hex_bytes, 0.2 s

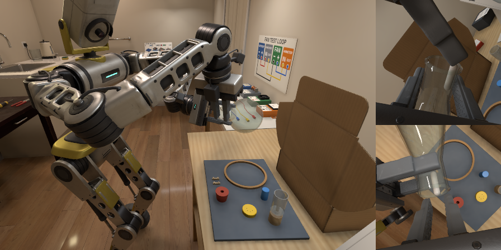R 91 226 513, 18 95 25, 82 0 -58, 19. L 120 241 550, 84 1 -54, -21 93 -31, 42. Camera 489, -1 45 89, 100 2 0

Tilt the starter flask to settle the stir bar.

74C8077777F97FD817768800800800800800800B0D
